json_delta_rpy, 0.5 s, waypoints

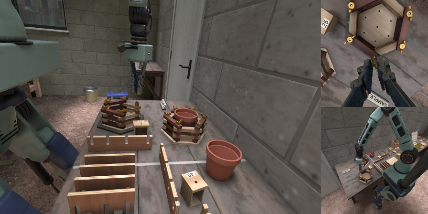R 342 264 137, 0 0 -100, -81 59 0, 11. Base. Camera 330 -398 334, 16 91 -38, 99 -14 8

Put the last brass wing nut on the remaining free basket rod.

{"arm": {"position": {"x": -0.2, "y": 0.2, "z": -27.7}, "grip": 0.05}, "base": {"forward": -0.1, "left": -0.2, "turn_left": 0.0}}
